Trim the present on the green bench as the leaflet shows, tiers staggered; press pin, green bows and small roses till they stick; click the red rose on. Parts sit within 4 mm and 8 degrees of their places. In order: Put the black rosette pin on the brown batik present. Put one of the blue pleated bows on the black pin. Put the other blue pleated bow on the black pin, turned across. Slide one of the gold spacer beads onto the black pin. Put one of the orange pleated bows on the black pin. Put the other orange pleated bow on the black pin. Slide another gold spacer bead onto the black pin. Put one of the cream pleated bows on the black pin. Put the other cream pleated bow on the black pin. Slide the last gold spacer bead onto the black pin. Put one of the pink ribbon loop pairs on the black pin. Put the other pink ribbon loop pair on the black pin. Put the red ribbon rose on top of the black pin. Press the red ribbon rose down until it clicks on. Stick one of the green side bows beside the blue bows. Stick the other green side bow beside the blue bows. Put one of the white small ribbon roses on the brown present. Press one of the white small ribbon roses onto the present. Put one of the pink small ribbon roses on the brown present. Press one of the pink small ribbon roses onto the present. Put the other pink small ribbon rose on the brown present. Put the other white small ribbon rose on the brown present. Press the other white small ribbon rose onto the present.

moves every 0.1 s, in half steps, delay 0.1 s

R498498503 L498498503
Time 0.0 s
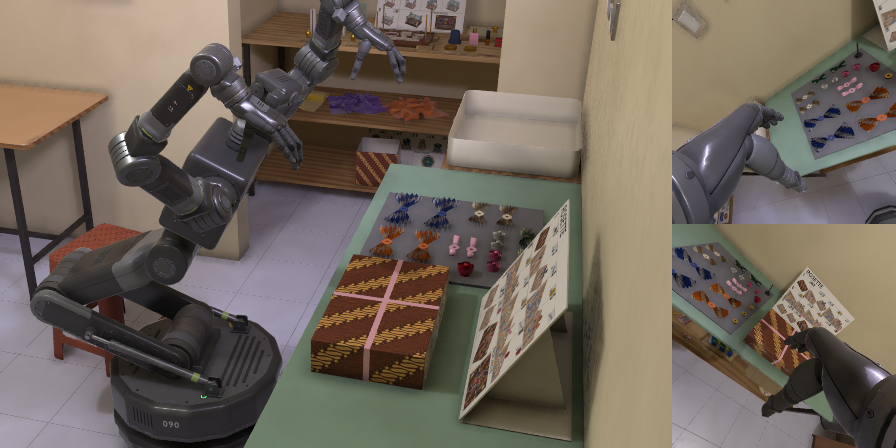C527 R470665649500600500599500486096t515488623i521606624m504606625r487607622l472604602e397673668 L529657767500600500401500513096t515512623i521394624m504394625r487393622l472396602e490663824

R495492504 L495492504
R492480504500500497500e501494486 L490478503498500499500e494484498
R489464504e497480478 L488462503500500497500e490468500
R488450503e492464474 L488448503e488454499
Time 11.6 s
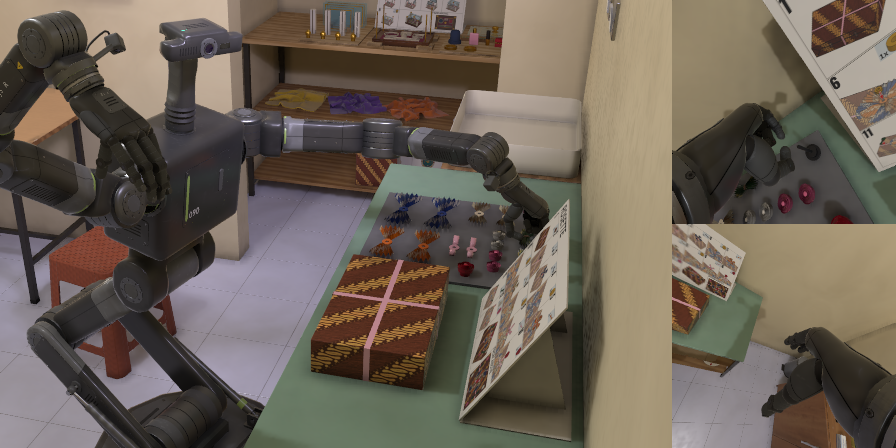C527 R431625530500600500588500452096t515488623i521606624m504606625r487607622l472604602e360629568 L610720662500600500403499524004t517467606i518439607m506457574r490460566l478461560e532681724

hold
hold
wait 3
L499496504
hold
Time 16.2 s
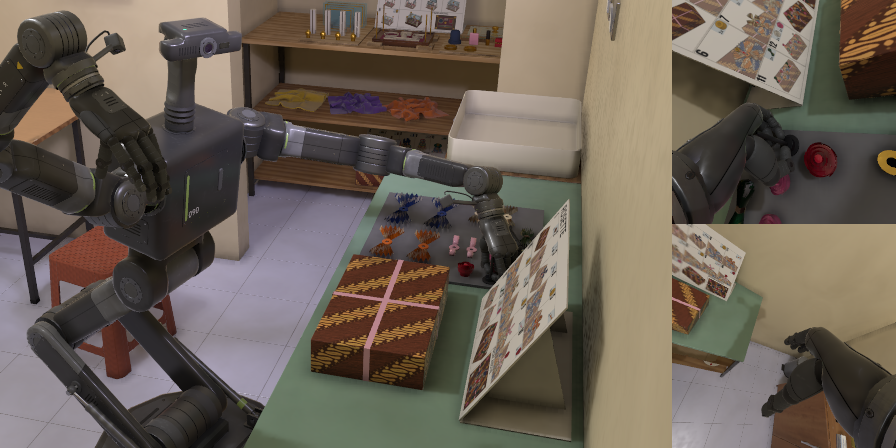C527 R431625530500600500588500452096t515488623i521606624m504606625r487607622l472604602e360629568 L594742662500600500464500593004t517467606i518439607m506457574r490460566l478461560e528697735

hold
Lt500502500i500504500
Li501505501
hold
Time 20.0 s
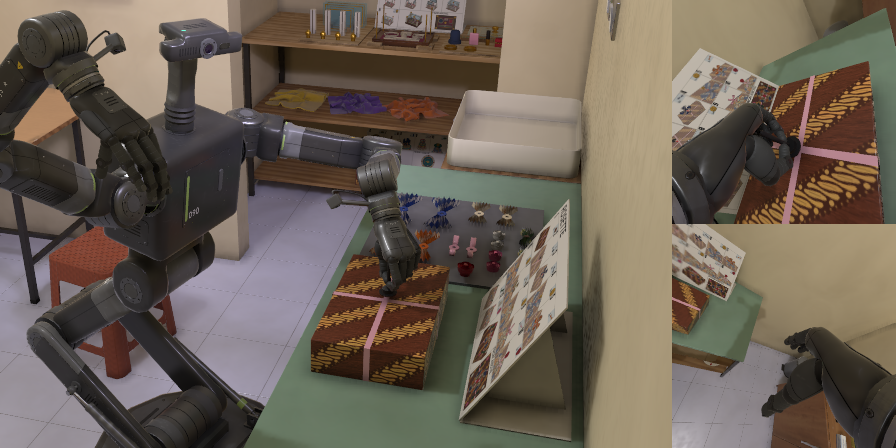C527 R431625530500600500588500452096t515488623i521606624m504606625r487607622l472604602e361629568 L533719613502600493464508593000t517463605i519446607m506455562r490457556l478458550e530691716

L496514502t501497500i501505498
L494526501t501498500i501504498m500500501l500500501
L494528501t500498500i500503498m500501502r500500501l501501502
L496518502m500501503r500501502e499504502
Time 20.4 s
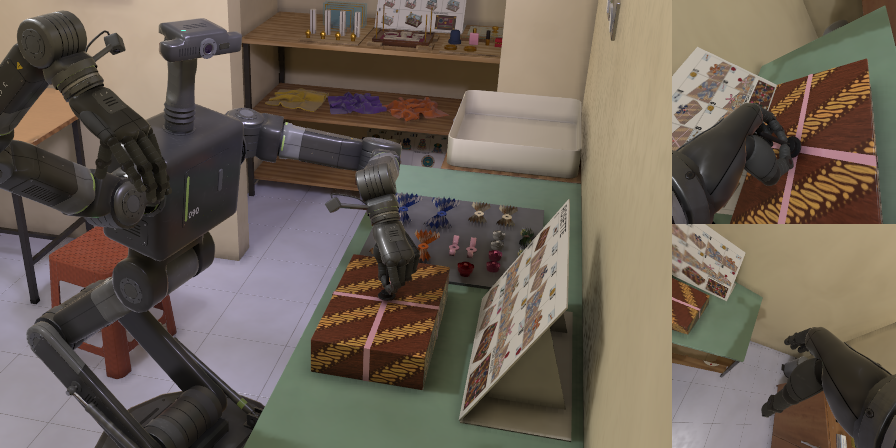C527 R431625530500600500588500452096t515488623i521606624m504606625r487607622l472604602e361629568 L532722613502600493464508593000t517464606i520447608m506455562r490457556l478458551e530692716

L498512503t500499499m500501503r500501503l501501502
L498510503i501502499m500500503l500501502
Lm500500503r500500502l500501502
L500504503t501499500i500502499
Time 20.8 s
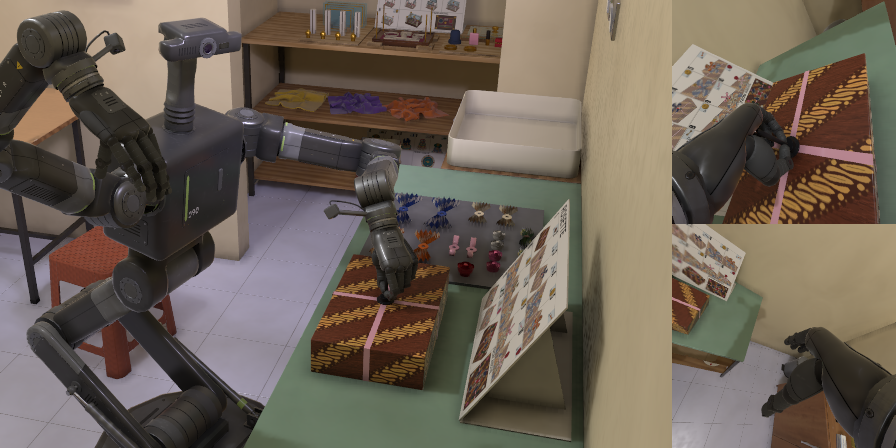C527 R431625530500600500588500452096t515488623i521606624m504606625r487607622l472604602e360629568 L532725613503600492464508593000t517464606i519447607m506456566r490458559l479459553e530693717

Lm500500502r500501502l501500502
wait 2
L499500504
L499496504
hold
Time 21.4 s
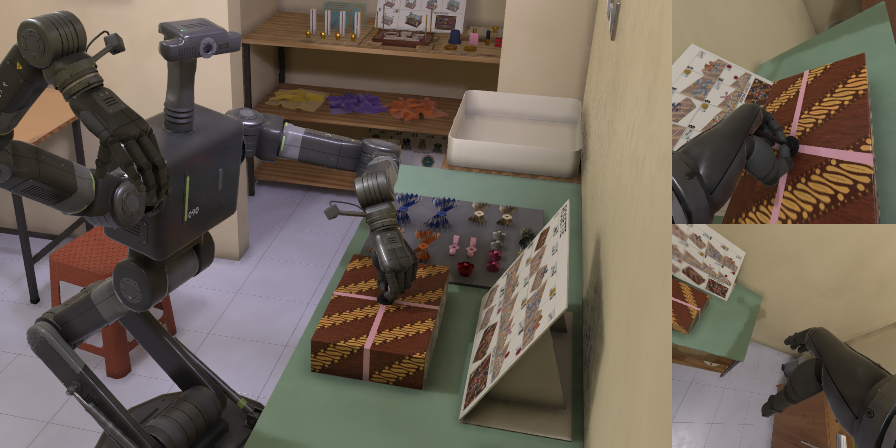C527 R431625530500600500588500452096t515488623i521606624m504606625r487607622l472604602e360629568 L532725613503600492464508593000t517464606i519446607m507456569r490459561l479460556e530693716

L500496503
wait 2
Lt500499500i500501500
Lt500500499i500501500
Lt500501500i500499500
Lt500502500i500498500
Lt500503500i500497499
Lt500503500i499497499
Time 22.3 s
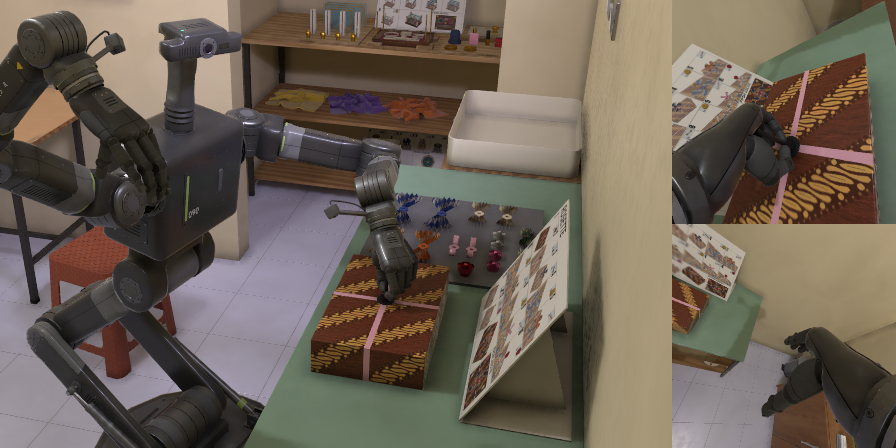C527 R431625530500600500588500452096t515488623i521606624m504606625r487607622l472604602e360629568 L532724613503600493464508593001t517466606i519445608m507456569r490459561l479460556e530693716

Lt500508500i499490500m500500502r500500502l500500501
Lt499509500i498488500m500501503l500500502
Lt500506500m500501503r500500502l500501503
Li499495500m500500503r500500502
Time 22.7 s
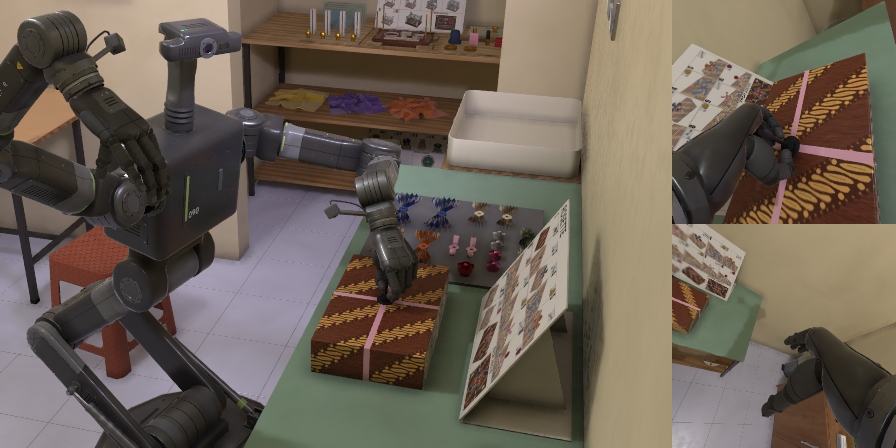C527 R431625530500600500588500452096t515488623i521606624m504606625r487607622l472604602e360629568 L532724613503600493464508593013t517474606i518435607m507456571r490459563l479460557e530693717

Lr500500502
Ll500500501
L499486502
L499466502m500500501r500500501
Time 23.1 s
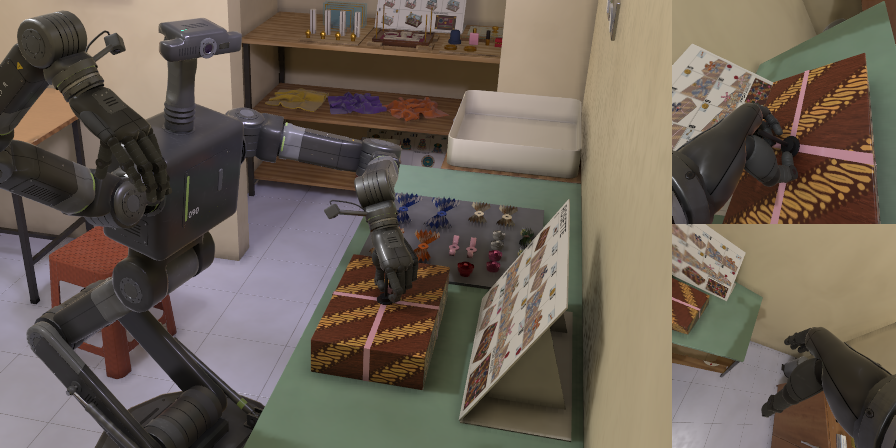C527 R431625530500600500588500452096t515488623i521606624m504606625r487607622l472604602e360629568 L532724613502600493464508593018t517476606i517431607m507456574r490459565l479461559e530693717

L499438502500496500500
L499414502500490500500
L502402521502484501500
L506406555502482501500e507444528
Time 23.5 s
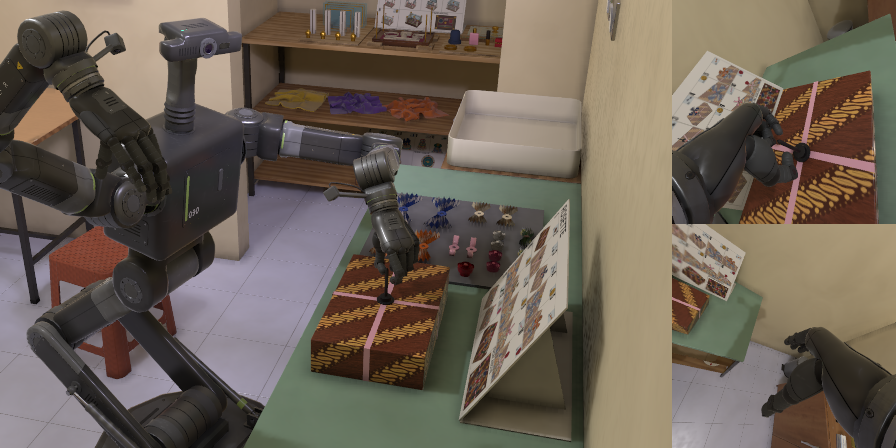C527 R431625530500600500588500452096t515488623i521606624m504606625r487607622l472604602e360629568 L532712613503600493460508591018t517476606i517430607m506456574r490459566l478461560e531688715

L511428591502480501500
L515452619502478501500
L518476636502478501500
L518488639502478501500
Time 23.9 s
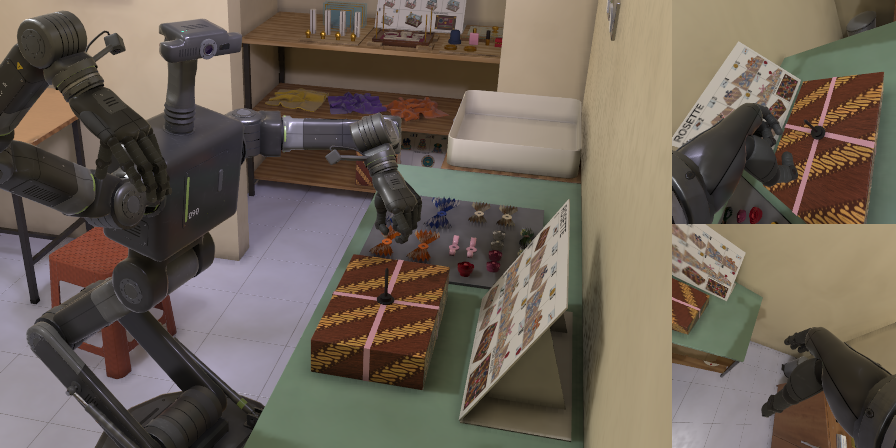C527 R431625530500600500588500452096t515488623i521606624m504606625r487607622l472604602e361629568 L534699631503600494447507585018t517476606i517430607m506456574r490459566l478461560e532680726

L518496639502478504500
L518498639502478504500e460496625
L518502639503478502500e449494627
L518504642503478502500
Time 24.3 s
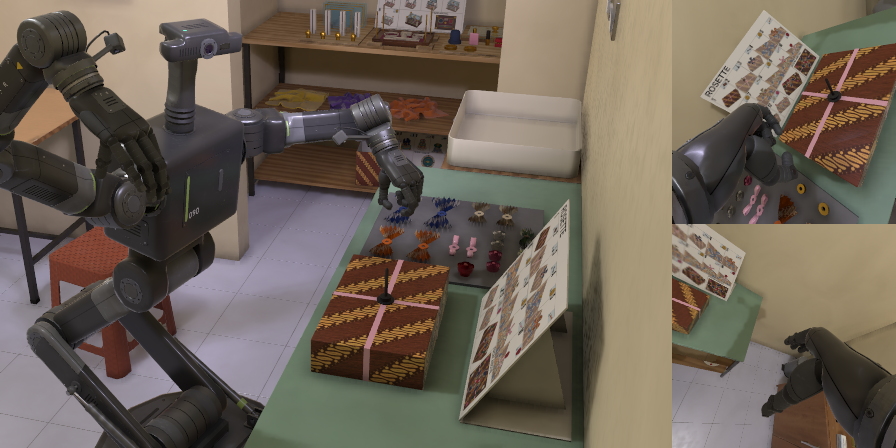C527 R431625530500600500588500452096t515488623i521606624m504606625r487607622l472604602e361629568 L538698658503600495435506576018t517476606i517430607m506456574r490459566l478461560e527680750

L518506639503478502500
L516508638503478502500
L518508636502478501500
L519512637502478501500
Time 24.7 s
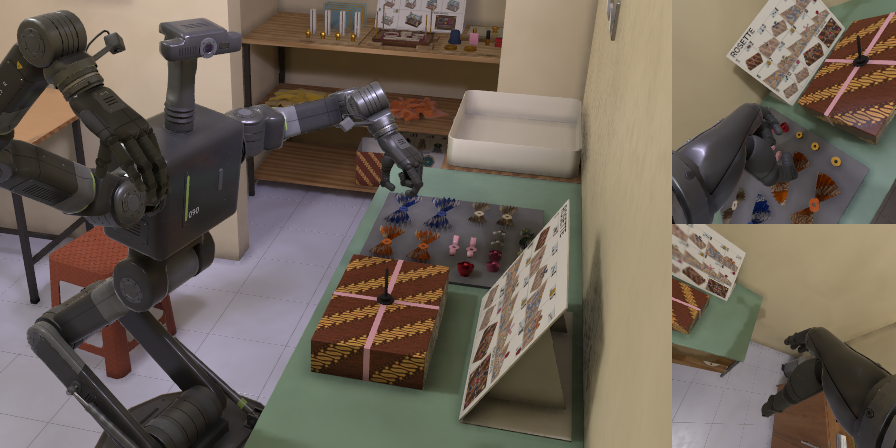C527 R431625530500600500588500452096t515488623i521606624m504606625r487607622l472604602e360629568 L542700686502600497424504565018t517476606i517430607m506456574r490459566l478461560e513679774

L519514634502480501500
L519518637503478502500
L519522634503478502500
L517528633502478501500e391480548
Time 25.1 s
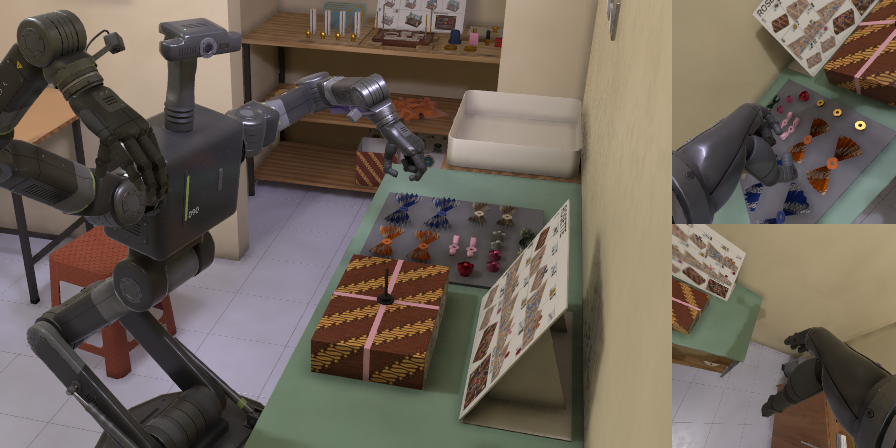C527 R431625530500600500588500452096t515488623i521606624m504606625r487607622l472604602e361629568 L546703713502600498415503553018t517476606i517430607m506456574r490459566l478461560e491676792

L517536630502478501500
L518544626502478501500
L518558619503478502500
L518572612502478501500
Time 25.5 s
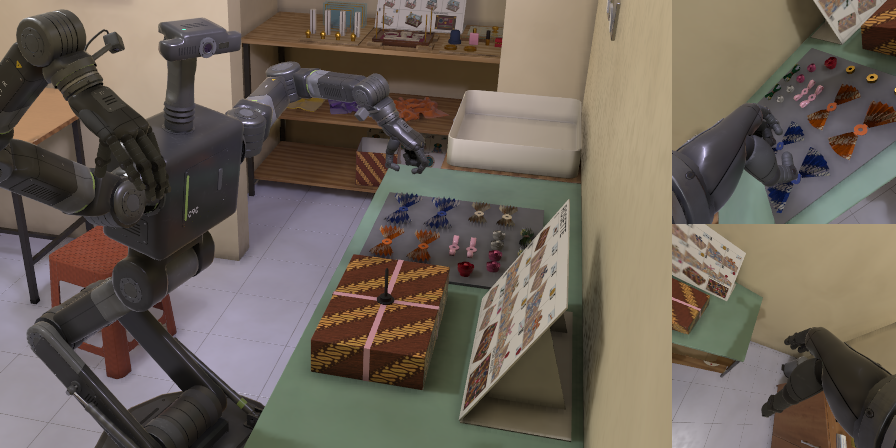C527 R430625530500600500588500452096t515488623i521606624m504606625r487607622l472604602e360629568 L549711738501600499408501540018t517476606i517430607m506456574r490459566l478461560e470672800

L514582591502478501500
L510588563502478501500e480496503
L505580534502484501500e497502500
L503562512
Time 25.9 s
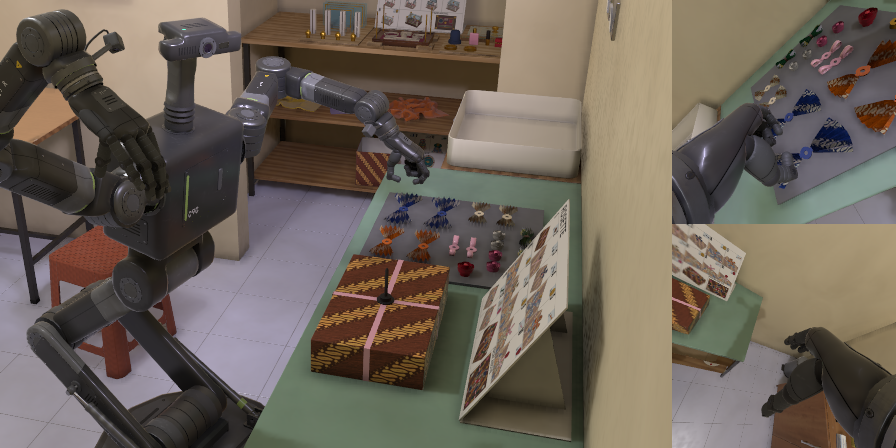C527 R430625531500600500588500452096t515488623i521606624m504606625r487607622l472604602e360629568 L551727755500600500403500526018t517476606i517430607m506456574r490459566l478461560e462669802

L500540503
hold
hold
L501498498
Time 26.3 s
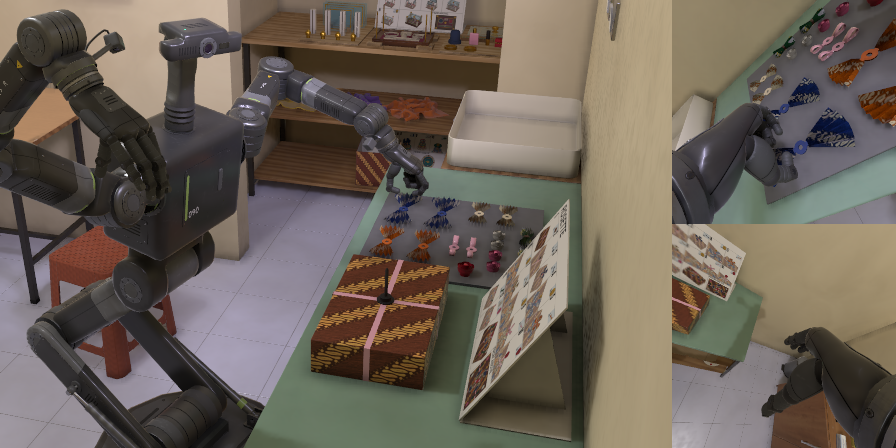C527 R431624530500600500588500452096t515488623i521606624m504606625r487607622l472604602e361629568 L551734756500600500403500524018t517476606i517430607m506456574r490459566l478461560e462669802

hold
hold
hold
L504500498
L505502496
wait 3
